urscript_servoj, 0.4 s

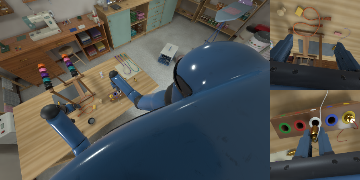R joints -7 18 77 0 -95 11, 546 -161 130, 0 0 -100, 7 100 0, 19. L joints 2 4 123 1 -106 -2, 496 230 284, 35 0 -94, 0 100 0, 94. Torso joints 830. Camera 83 -38 937, 38 -28 -88, -59 -81 0
servoj([-0.1171, 0.3226, 1.3386, 0.0017, -1.6617, 0.1885]) # right
rq_move(203) # right
servoj([0.0431, 0.0680, 2.1383, 0.0166, -1.8539, -0.0390]) # left
rq_move(0) # left
set_torso([0.830])

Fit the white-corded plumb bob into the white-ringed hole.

servoj([-0.1199, 0.3222, 1.3161, 0.0013, -1.6387, 0.1911]) # right
rq_move(254) # right
